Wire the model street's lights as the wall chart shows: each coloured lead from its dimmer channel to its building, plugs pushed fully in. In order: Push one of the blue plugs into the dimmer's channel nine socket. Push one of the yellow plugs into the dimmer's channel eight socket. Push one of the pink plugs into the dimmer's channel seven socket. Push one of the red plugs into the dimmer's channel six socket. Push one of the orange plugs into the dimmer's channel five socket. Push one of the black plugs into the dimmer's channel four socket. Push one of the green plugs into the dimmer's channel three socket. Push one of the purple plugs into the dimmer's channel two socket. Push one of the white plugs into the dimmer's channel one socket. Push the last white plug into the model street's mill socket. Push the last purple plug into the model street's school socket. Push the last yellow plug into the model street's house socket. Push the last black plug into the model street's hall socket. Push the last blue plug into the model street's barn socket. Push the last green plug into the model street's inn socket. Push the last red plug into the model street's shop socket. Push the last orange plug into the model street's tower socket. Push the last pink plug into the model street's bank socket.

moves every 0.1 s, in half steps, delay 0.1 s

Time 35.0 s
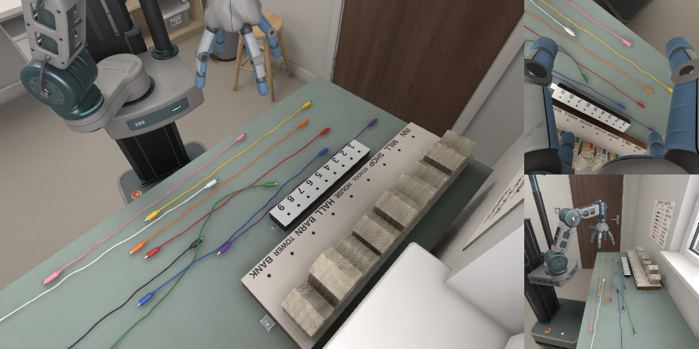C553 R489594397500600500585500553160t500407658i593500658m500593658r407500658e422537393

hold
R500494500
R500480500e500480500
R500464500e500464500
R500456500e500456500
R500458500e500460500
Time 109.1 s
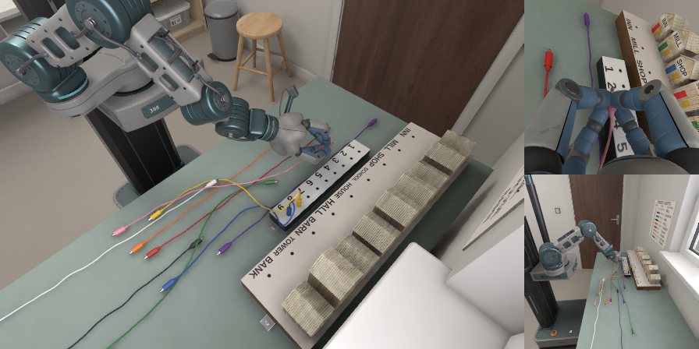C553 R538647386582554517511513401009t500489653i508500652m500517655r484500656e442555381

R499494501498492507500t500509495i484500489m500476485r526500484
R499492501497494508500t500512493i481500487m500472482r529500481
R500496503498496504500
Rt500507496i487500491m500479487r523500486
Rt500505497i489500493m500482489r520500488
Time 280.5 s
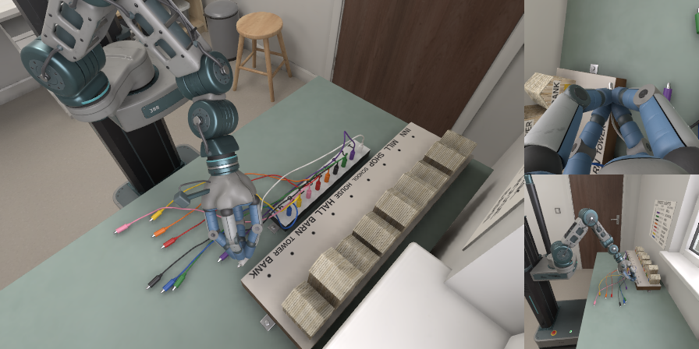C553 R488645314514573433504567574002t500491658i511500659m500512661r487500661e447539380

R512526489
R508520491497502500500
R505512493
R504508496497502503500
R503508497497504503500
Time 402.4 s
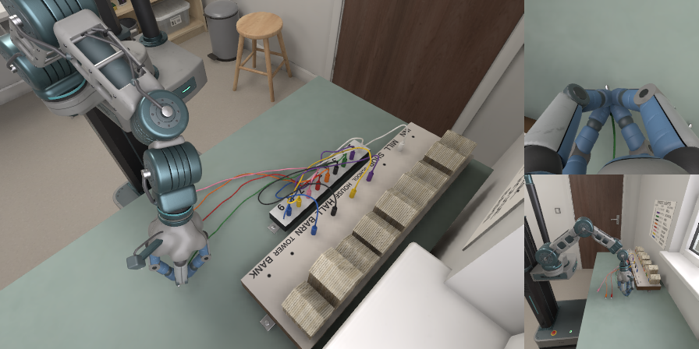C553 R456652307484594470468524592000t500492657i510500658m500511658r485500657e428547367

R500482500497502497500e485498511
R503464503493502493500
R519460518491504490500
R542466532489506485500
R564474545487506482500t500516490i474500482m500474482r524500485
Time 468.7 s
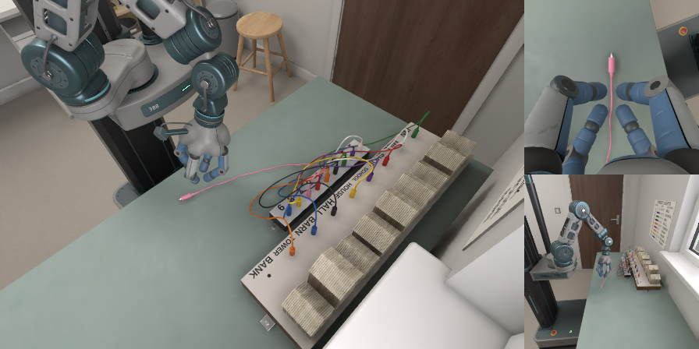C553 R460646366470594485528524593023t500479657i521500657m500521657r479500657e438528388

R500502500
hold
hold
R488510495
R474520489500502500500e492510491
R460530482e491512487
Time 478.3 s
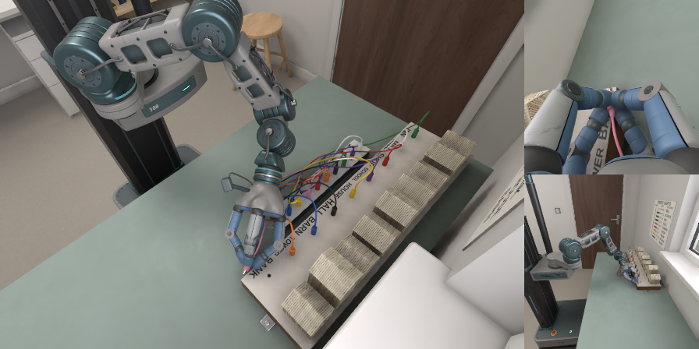C553 R491649313477545414503589546006t500490653i508500652m500515656r485500656e479566389

R485474511509492495500
R487476509510492493500
R490480507509494495500
R493488504504496496500
hold
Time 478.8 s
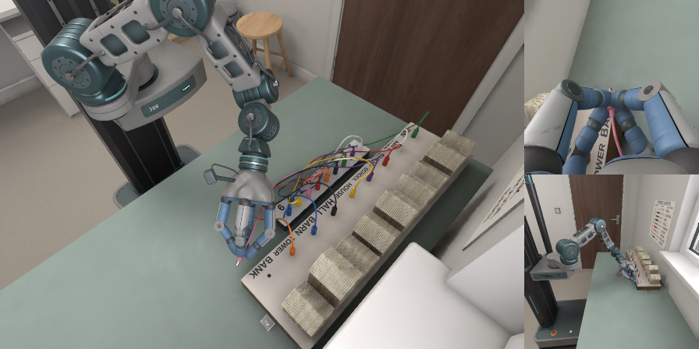C553 R488644316485552416505585552006t500490653i508500652m500515656r485500656e470554389

hold
R500498500507502499500
R497494503514504498500
R494490503520506495500
R494486503524506494500
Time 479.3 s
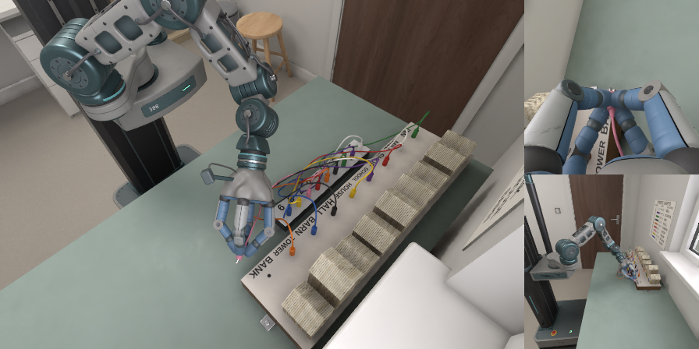C553 R487643316484560422508580559006t500490653i508500652m500515656r485500656e466550387

R494484503529506490500
R494482503532508488500
R499484499533508486500t500513492
R505486493535508485500
R509486489534508483500
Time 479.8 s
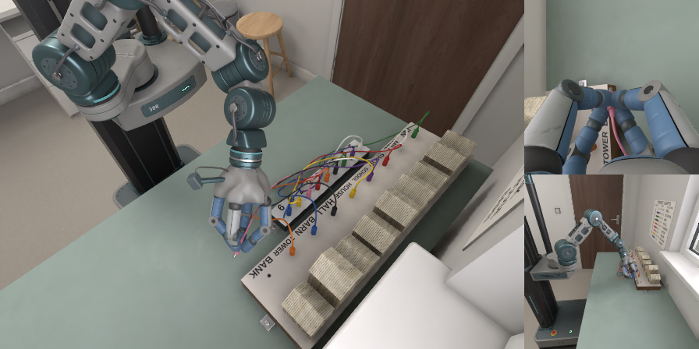C553 R487639317487581443520558579006t500490653i508500652m500515656r485500656e453539380

R511486488534508483500
R512488487532508482500e460494464
R512488484531508480500e461500462
R511488485531508480500e464500463
R512488487530508479500
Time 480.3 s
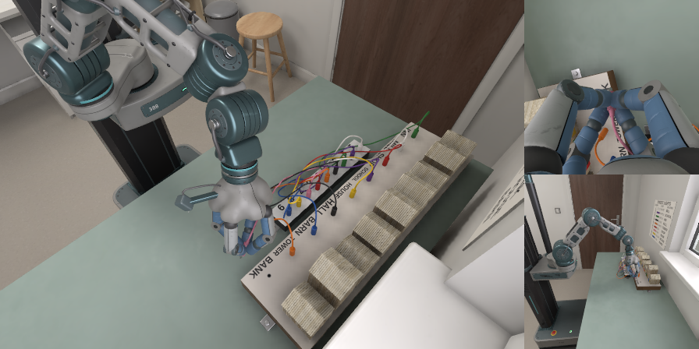C553 R490636314498595470534529590006t500490653i508500652m500515656r485500656e443537370

R511490485531508478500
R511490485530508476500
R511490485530508476500
R509492486528508475500
R511492485528508475500
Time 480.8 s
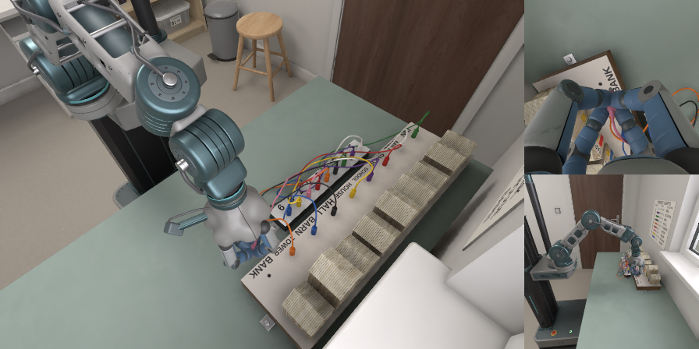C553 R494633311517598495543497590006t500490653i508500652m500515656r485500656e435539360

R509492486527508473500
R512494487527508473500
R512498487526508475500
R512520487518506478500
R514540485512506484500
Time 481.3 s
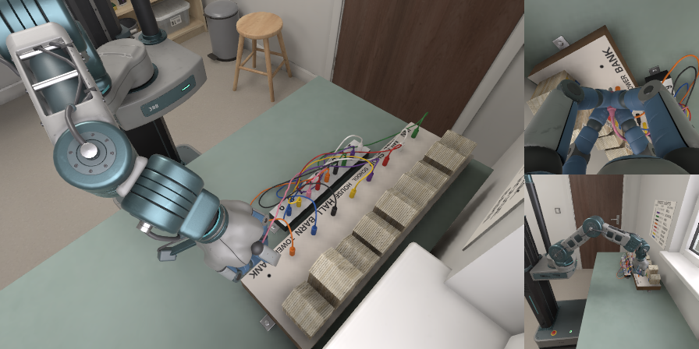C553 R497633308538591513545469584006t500490653i508500652m500515656r485500656e431546348

R513546488508504491500
R510542491
R506530495501500499500
R503522497
R503516497
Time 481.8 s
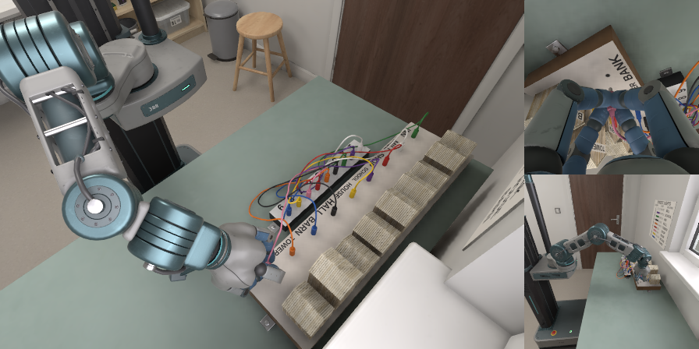C553 R500643306542589516545464582006t500490653i508500652m500515656r485500656e433553343

R502512496
hold
R500502500
hold
hold
hold
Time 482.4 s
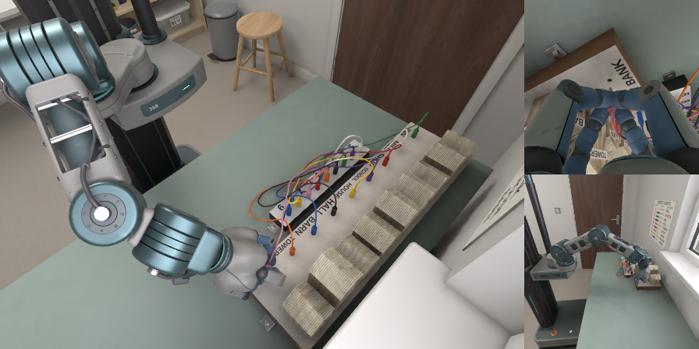C553 R500644305542589516545464582006t500490653i508500652m500515656r485500656e433554342

R500510500499500499500
R499518499
R499518499
R500514500
R501512501
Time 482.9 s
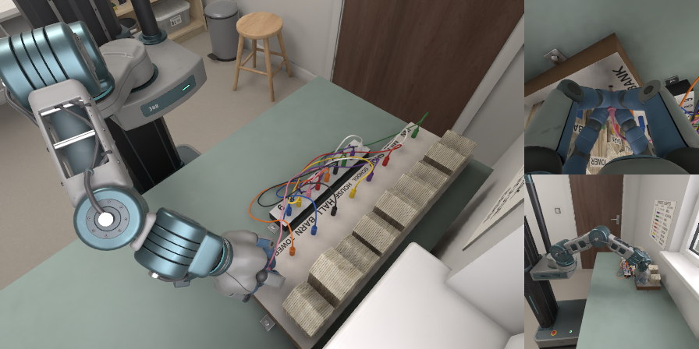C553 R500648305543589516545464582006t500490653i508500652m500515656r485500656e433556342

R500514500
R500518500
R500520500
R500522500
R500526500
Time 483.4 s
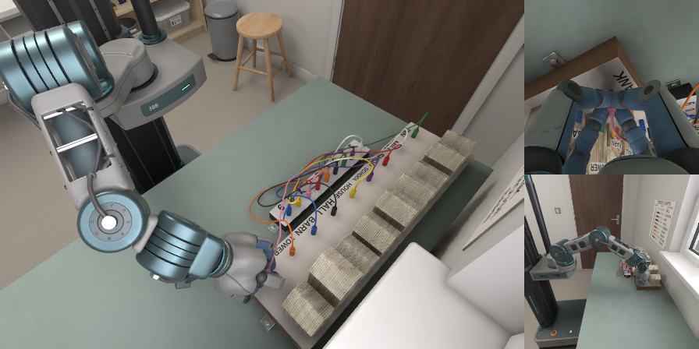C553 R500650305543589516544464582006t500490653i508500652m500515656r485500656e433557341

hold
R501518501
R501514501
R501508501
R501502501
R501498501
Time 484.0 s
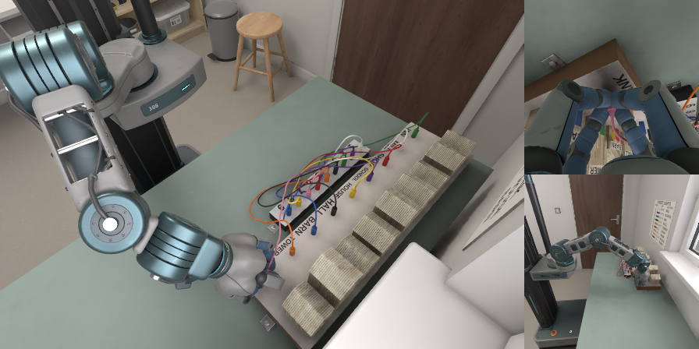C553 R500650305543589516545464582006t500490653i508500652m500515656r485500656e433557341

hold
hold
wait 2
R501498501
hold
hold
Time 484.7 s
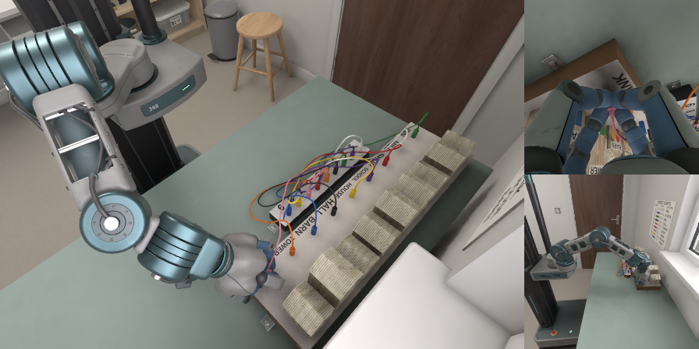C553 R500650305543589516545464582006t500490653i508500652m500515656r485500656e434557341

Rt500511493i481500487m500472482r528500482
Rt500502498i494500496m500485491r514500491
R501496501t500491503i509500503m500502499r498500499
Rt500487504i515500505m500508501r492500501
Rm500509501r492500501
R499500499
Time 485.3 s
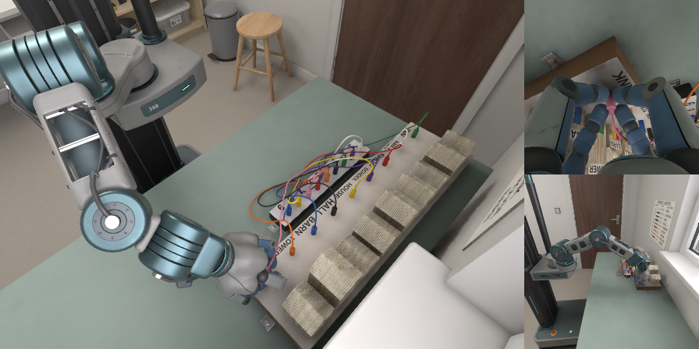C553 R500649306543589516545464582024t500478657i520500656m500521657r478500657e434556341

Rm500503501r498500501
hold
Rt500498501m500499500
hold
R500498500t500497501
R500496500
R500490500t500497501
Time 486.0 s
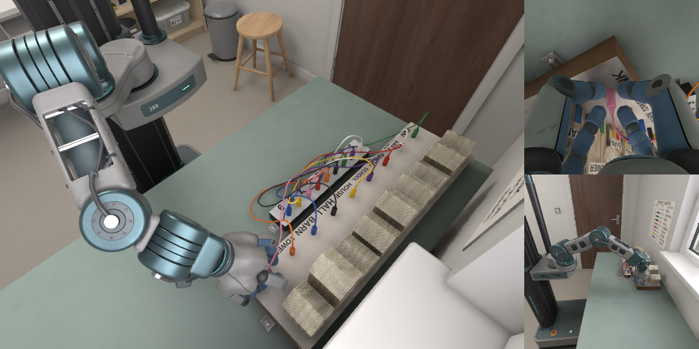C553 R500649305543589516545464582029t500476657i523500657m500524657r476500658e434556341

R500484500t500500501
R496476498t500501500
R489468497
R479458495
R469450493
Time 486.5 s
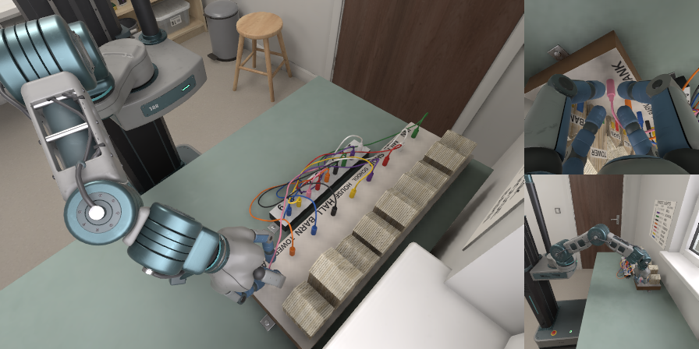C553 R498641305543589515545464582028t500476658i523500657m500524657r476500658e431552343

R470442497500500503500t500494500i506500500m500506500r494500500e472474511
R478436506497498508500
R488426513495498512500
R489416518495500515500
R476416524495500518500
